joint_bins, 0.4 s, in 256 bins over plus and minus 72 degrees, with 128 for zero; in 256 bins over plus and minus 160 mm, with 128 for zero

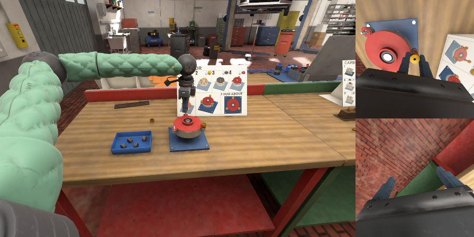R joints 114 78 -99 107 -81 102 -151, 660 -560 223, 0 0 -100, 0 100 0, 110. L joints 109 60 -107 107 -81 87 154, 744 363 127, 0 0 -100, 95 32 0, 24. Torso joints 623. Head 31 32. Camera 138 44 503, 72 43 -54, 51 -86 0

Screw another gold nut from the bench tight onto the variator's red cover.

128 128 128 128 128 128 128 255 127 128 128 128 128 127 128 0 128 128 128
